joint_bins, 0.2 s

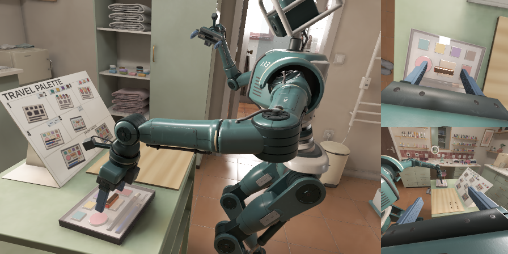R joints 51 47 1 111 -58 85 -38, 391 -196 413, 15 96 -24, 95 -8 29, 110. L joints 57 80 -65 88 -96 64 4, 476 510 44, 30 -2 -95, -6 -100 0, 80. Torso joints 344. Base. Camera 191 988 460, 18 -91 -37, -97 -22 8

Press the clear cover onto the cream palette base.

128 128 128 128 128 128 128 255 128 128 128 128 128 128 128 193 128 128 128 128
